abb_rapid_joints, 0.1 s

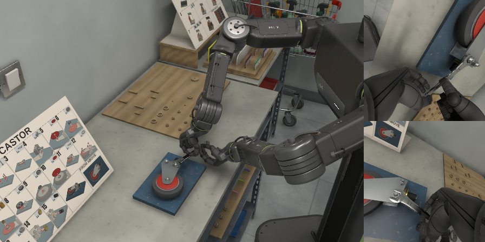R joints 94 9 -121 81 78 -70 134, 555 -26 53, -8 28 -96, 56 -78 -28, 3, tips 15 26 90, 16 47 91, 5 38 53, -9 35 47, -18 35 43. L joints 84 25 -126 106 -4 -29 -83, 508 -44 61, 61 -79 0, 0 0 100, 12, tips 13 -27 103, 20 -52 105, 5 -52 104, -8 -34 55, -18 -33 50. Torso joints 770. Base. Camera 709 924 938, -10 -79 -61, -99 13 0
T_ROB_R: MoveAbsJ [94.3,9.0,-121.3,80.8,78.2,-69.7,134.4], vmax, fine, tool0;
T_ROB_R: g_MoveTo 3.4;
T_ROB_R: Set_thumb [14.8,26.5,90.1];
T_ROB_R: Set_index [15.6,46.8,91.0];
T_ROB_R: Set_middle [5.5,38.1,52.9];
T_ROB_R: Set_ring [-8.7,35.3,47.5];
T_ROB_R: Set_little [-18.1,34.8,42.6];
T_ROB_L: MoveAbsJ [84.4,25.2,-126.4,106.4,-4.3,-29.5,-83.0], vmax, fine, tool0;
T_ROB_L: g_MoveTo 12.4;
T_ROB_L: Set_thumb [13.0,-27.3,103.3];
T_ROB_L: Set_index [19.9,-52.2,104.8];
T_ROB_L: Set_middle [5.1,-52.5,104.4];
T_ROB_L: Set_ring [-8.1,-33.6,55.1];
T_ROB_L: Set_little [-18.2,-32.5,49.5];
Set_torso [769.7];
Set_base [0.0,0.0,0.0];

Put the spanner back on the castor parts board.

T_ROB_R: MoveAbsJ [94.3,9.0,-121.3,80.9,78.1,-69.7,134.4], vmax, fine, tool0;
T_ROB_R: g_MoveTo 0.0;
T_ROB_R: Set_thumb [15.0,32.7,86.7];
T_ROB_R: Set_index [16.5,40.6,87.5];
T_ROB_R: Set_middle [5.5,37.3,53.4];
T_ROB_R: Set_ring [-8.8,35.5,47.4];
T_ROB_R: Set_little [-17.6,34.0,43.2];
T_ROB_L: MoveAbsJ [84.0,28.4,-126.8,109.6,-6.3,-30.3,-83.3], vmax, fine, tool0;
T_ROB_L: g_MoveTo 0.0;
T_ROB_L: Set_thumb [14.3,-38.0,99.6];
T_ROB_L: Set_index [18.6,-46.4,102.7];
T_ROB_L: Set_middle [5.1,-47.7,102.4];
T_ROB_L: Set_ring [-8.1,-33.5,52.4];
T_ROB_L: Set_little [-17.2,-33.1,47.2];
Set_base [-0.1,0.1,0.0];
